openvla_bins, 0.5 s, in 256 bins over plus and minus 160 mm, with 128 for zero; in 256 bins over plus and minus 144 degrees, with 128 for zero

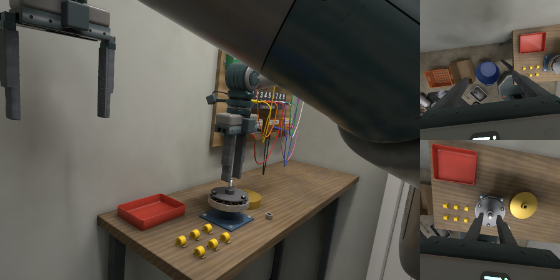R 58 94 768, -9 98 18, 64 -8 76, 39. L -233 -47 456, -9 98 18, 62 -8 78, 128. Base. Camera 349, 9 -98 -18

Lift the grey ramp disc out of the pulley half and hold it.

128 131 129 128 128 128 77 128 128 128 128 128 128 255 128 128 128
